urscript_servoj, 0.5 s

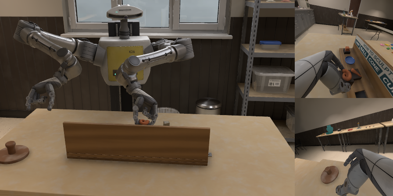R joints 107 69 -104 103 -124 89 -11, 694 -373 138, 73 -7 -68, -10 -100 0, 45, tips 12 8 134, 16 93 136, 7 47 80, -11 43 71. L joints 99 31 -84 68 -121 89 -23, 796 59 92, 62 -19 -76, -12 -98 15, 25, tips 14 -20 134, 16 -75 135, 7 -49 68, -11 -47 60. Torso joints 551. Base. Camera 1836 -21 601, -93 8 -36, 9 100 -1
servoj([1.8756, 1.2099, -1.8127, 1.8062, -2.1684, 1.5600, -0.1915]) # right
rq_move(144) # right
set_thumb([0.012, 0.008, 0.134]) # right
set_index([0.016, 0.093, 0.136]) # right
set_middle([0.007, 0.047, 0.080]) # right
set_ring([-0.011, 0.043, 0.071]) # right
servoj([1.7214, 0.5379, -1.4727, 1.1841, -2.1162, 1.5598, -0.3953]) # left
rq_move(192) # left
set_thumb([0.014, -0.020, 0.134]) # left
set_index([0.016, -0.075, 0.135]) # left
set_middle([0.007, -0.049, 0.068]) # left
set_ring([-0.011, -0.047, 0.060]) # left
set_torso([0.551])
set_base([0.000, 0.000, 0.0000])

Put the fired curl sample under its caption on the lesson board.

servoj([1.8742, 1.2371, -1.8141, 1.7954, -2.1769, 1.5343, -0.2268]) # right
rq_move(145) # right
set_index([0.016, 0.092, 0.136]) # right
set_ring([-0.011, 0.044, 0.070]) # right
servoj([1.7018, 0.2984, -1.4270, 0.7511, -2.1086, 1.4142, -0.6116]) # left
rq_move(230) # left
set_thumb([0.014, -0.037, 0.131]) # left
set_index([0.018, -0.059, 0.131]) # left
set_middle([0.007, -0.048, 0.068]) # left
set_ring([-0.011, -0.046, 0.060]) # left
set_base([0.000, 0.000, -0.0001])
